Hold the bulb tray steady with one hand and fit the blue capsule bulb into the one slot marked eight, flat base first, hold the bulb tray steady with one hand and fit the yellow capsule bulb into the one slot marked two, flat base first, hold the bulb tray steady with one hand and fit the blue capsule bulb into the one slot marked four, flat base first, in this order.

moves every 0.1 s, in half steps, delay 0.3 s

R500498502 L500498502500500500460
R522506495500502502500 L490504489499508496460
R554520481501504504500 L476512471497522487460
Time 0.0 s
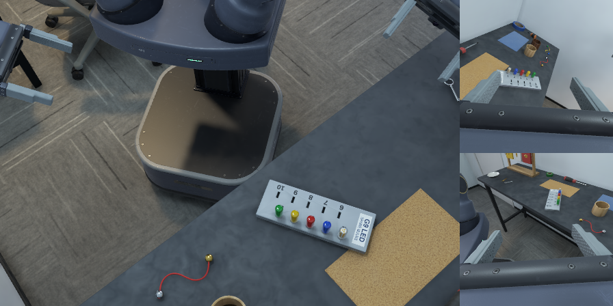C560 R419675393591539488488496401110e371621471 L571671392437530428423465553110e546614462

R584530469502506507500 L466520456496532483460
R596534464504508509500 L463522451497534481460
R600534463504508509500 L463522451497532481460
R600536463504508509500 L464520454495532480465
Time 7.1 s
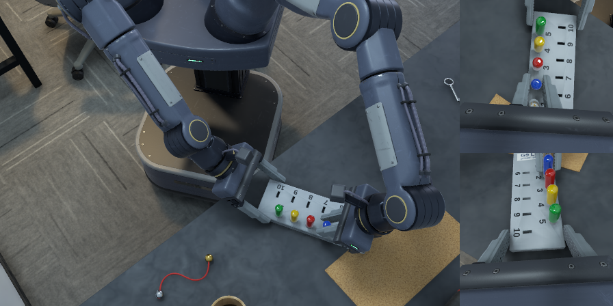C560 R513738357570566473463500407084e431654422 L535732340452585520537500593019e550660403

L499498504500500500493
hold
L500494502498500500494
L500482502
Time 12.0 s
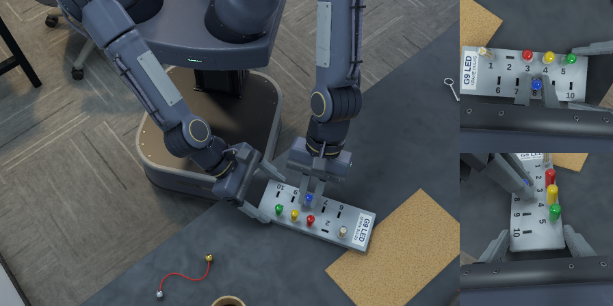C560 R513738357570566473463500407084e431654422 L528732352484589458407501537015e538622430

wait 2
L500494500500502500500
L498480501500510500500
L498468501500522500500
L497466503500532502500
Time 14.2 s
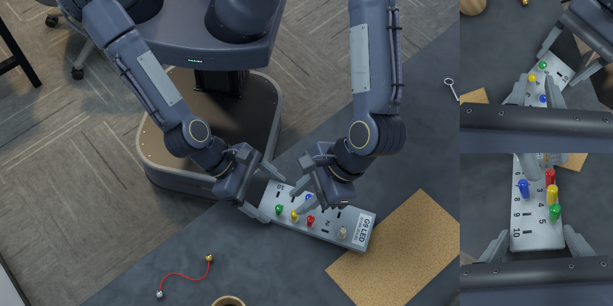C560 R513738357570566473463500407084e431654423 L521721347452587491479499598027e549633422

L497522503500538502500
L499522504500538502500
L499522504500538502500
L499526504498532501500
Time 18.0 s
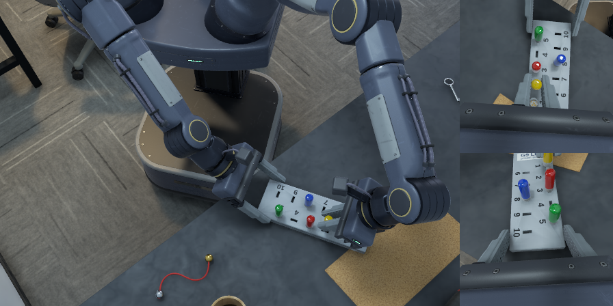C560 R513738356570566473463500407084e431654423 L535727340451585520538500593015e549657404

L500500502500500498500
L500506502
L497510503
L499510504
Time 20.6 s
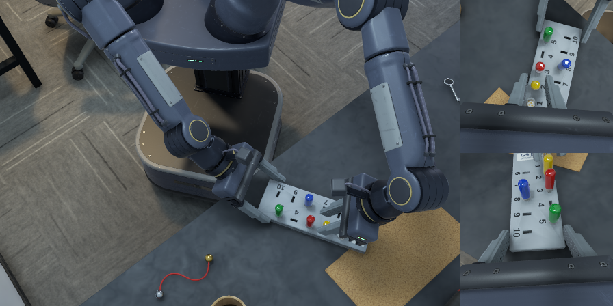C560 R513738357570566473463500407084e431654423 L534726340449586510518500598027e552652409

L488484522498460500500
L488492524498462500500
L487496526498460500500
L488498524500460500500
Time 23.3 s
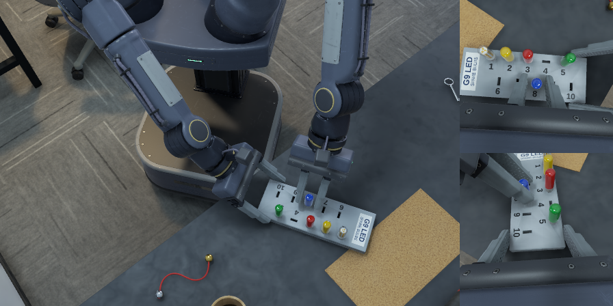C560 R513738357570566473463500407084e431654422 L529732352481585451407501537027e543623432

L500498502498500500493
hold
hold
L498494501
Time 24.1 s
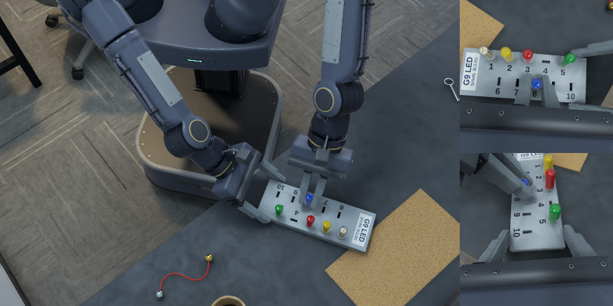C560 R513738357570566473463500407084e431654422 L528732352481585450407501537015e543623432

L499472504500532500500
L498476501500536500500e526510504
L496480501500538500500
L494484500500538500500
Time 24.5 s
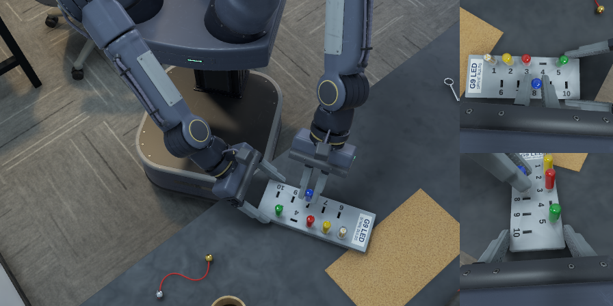C560 R513738357570566473463500407084e431654422 L528726352477585452410501544015e543620436

L490486500500538500500
L489486495500538500500
L487488493500538500500
L487494493502538500500
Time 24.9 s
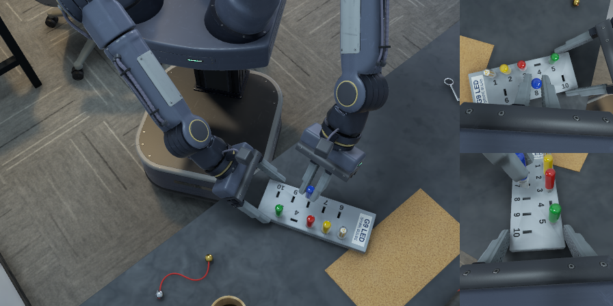C560 R513738357570566473463500407084e431654422 L528722352465585460425501567015e547622436

L485496492500538500500
L485498492500538500500
L485498492500538500500
L485498492500538500500
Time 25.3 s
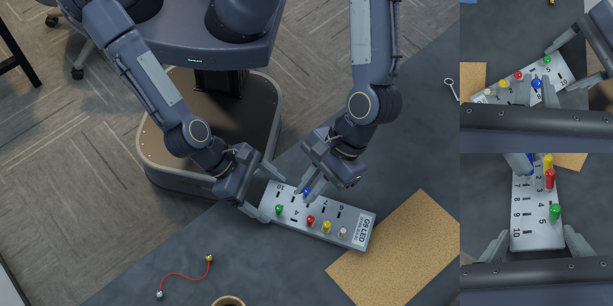C560 R513738357570566473463500407084e431654422 L525720350456585471446501584015e549626432

L486498490500538498500
L488500491500538498500
L487502493500538500500
L487506495500538500500
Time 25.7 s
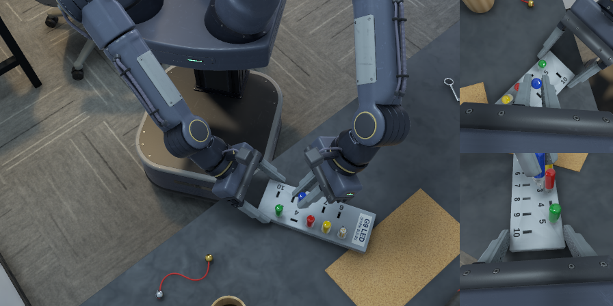C560 R513738357570566473463500407084e431654422 L523720348450585485471500596015e550631426

L490510498500536500500
L492514498500538500500
L496514501500538500500
L497516503500538500500
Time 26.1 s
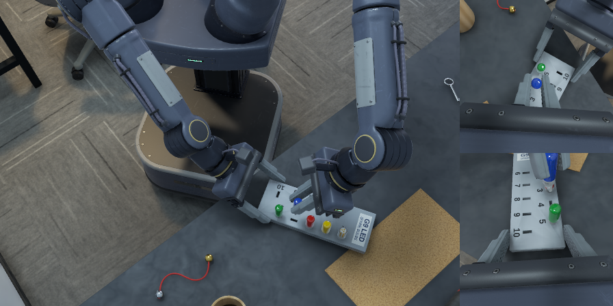C560 R513738357570566473463500407084e431654422 L520721346448585499498500600015e550637418

L499520504500534500500e498542468
L499522504500526500500
L501514504500514498500
hold
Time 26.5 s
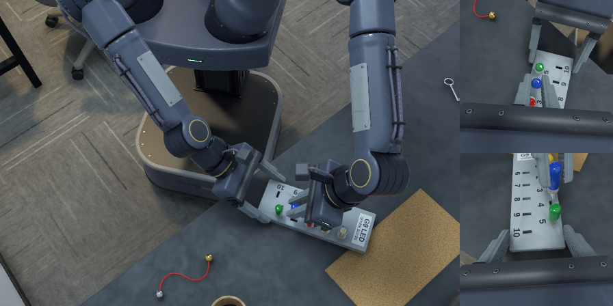C560 R513738357570566473463500407084e431654422 L520724346449585513526500597015e549645411

hold
L500502502500502500500
L500508502
L500510502
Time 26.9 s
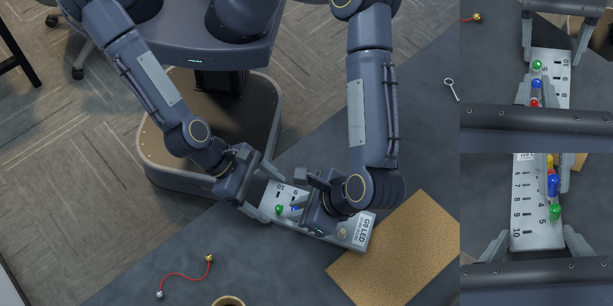C560 R513738357570566473463500407084e431654423 L520728346452585520537500593015e548649408

L500510502
L500510502
L500510502
L500510502
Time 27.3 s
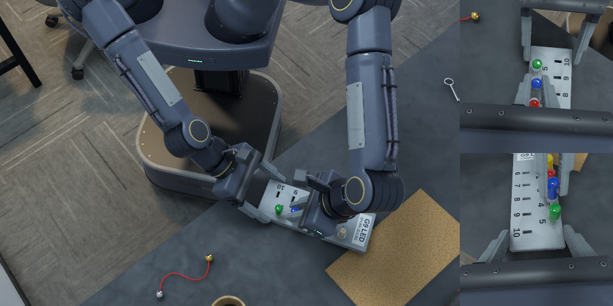C560 R513738357570566473463500407084e431654423 L520729346452585520538499592015e548650408

L500510502
hold
hold
L498502501498500500512
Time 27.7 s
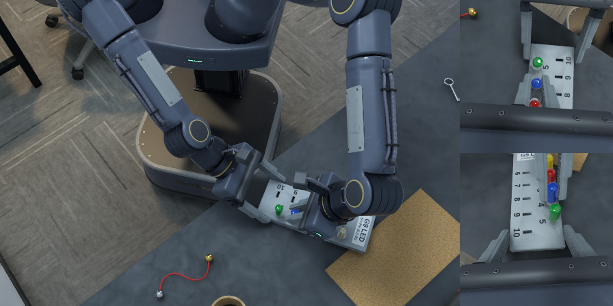C560 R513738357570566473463500407084e431654423 L520732346452585520538499593015e548651407

hold
hold
hold
L499492504
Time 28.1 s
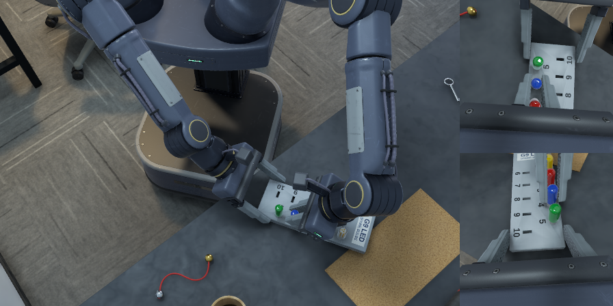C560 R513738357570566473463500407084e431654423 L520732346452585520538500593015e549651407

L499460504
L501424502
L507402498
L514396495
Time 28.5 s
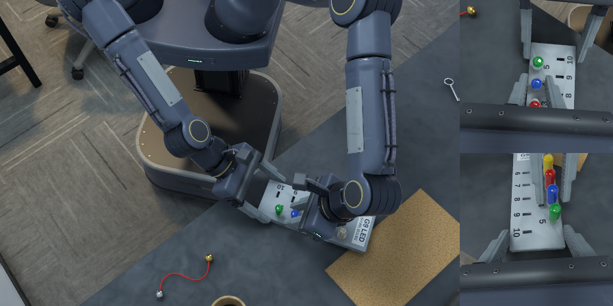C560 R513738356570566473463500407084e431654423 L520732346452586520538500593027e549651407

L520400493
L522408493
L513444497
L504476501
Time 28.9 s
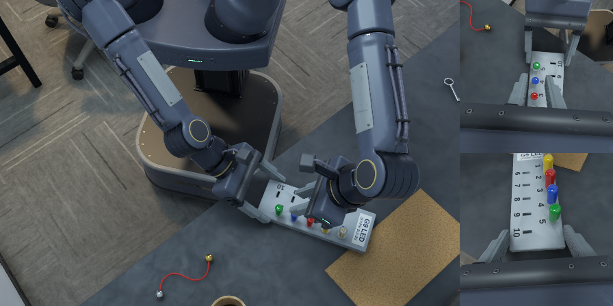C560 R513738357570566473463500407084e431654423 L522713345452586519538500593027e547645410

hold
hold
R500498502500500500526 L498500501500500500524
hold
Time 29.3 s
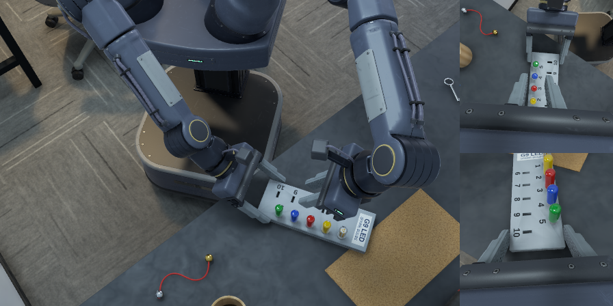C560 R513738357570566473463500407084e431654423 L525703344452586519538500593027e546643411

hold
L499498504
R497498503
hold
R495494503
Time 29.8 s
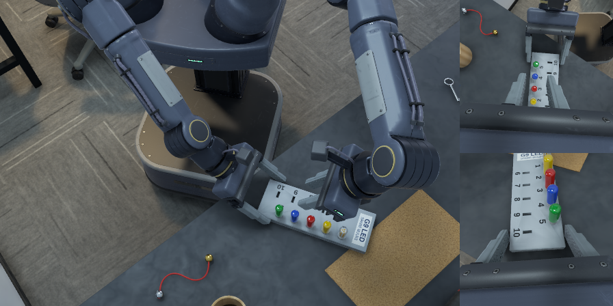C560 R513738356570566473463500407095e431654423 L525703344452586520538500593039e546644410

R486474507
R474450512
R467432515
R465428516
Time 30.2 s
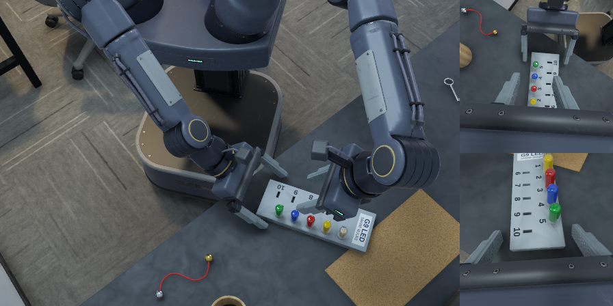C560 R513737357570566473463501407110e431654423 L525703344452586520538500593051e546644411

R465426518
R467434516500500500500
R479458511
hold
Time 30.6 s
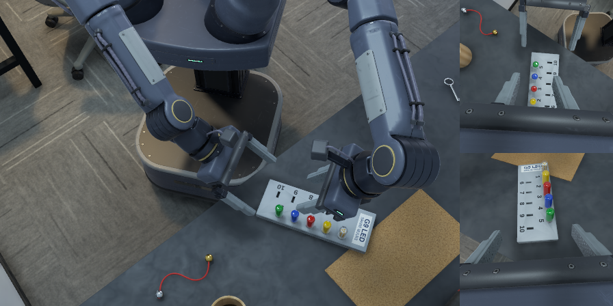C560 R506724359570566473463500407110e426644427 L525703344452586520538500593051e546644411

hold
hold
hold
hold
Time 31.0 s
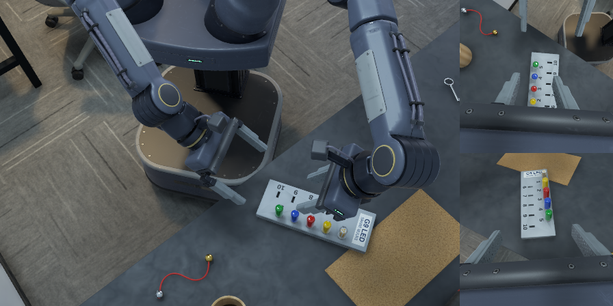C560 R502717361570566473463500407110e422637432 L525703344452586520538500593051e546644410

hold
hold
hold
hold
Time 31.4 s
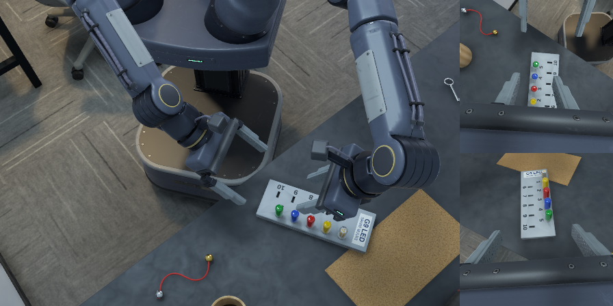C560 R503717361570566473463500407110e422637432 L525703344452586520538500593051e546644410

hold
hold
hold
hold
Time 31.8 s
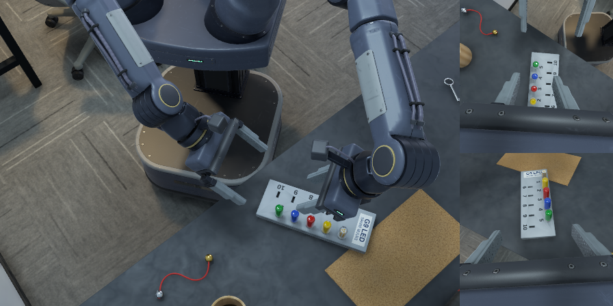C560 R503717361570566473463500407110e422637432 L525703344452586520538500593051e546644410

done
